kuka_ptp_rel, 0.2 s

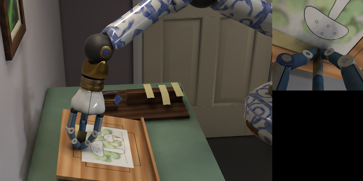R joints 20 59 35 66 -30 48 -66, 718 5 882, 26 11 -96, 17 97 16, 1, tips 0 -8 146, 6 5 148, -8 5 147. Torso joints 525. Camera 863 929 1472, -28 -86 -43, -95 31 -1

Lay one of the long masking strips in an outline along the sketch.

PTP_REL {A1 0.03, A2 -0.05, A3 0.01, A4 0.06, A5 0.01, A6 -0.01, A7 0.00}
GRIP(4.9)
SET_thumb({thumb_x 0.0, thumb_y -2.1, thumb_z 0.0})
SET_index({index_x 1.9, index_y 1.2, index_z 0.2})
SET_middle({middle_x -1.8, middle_y 0.8, middle_z 0.3})
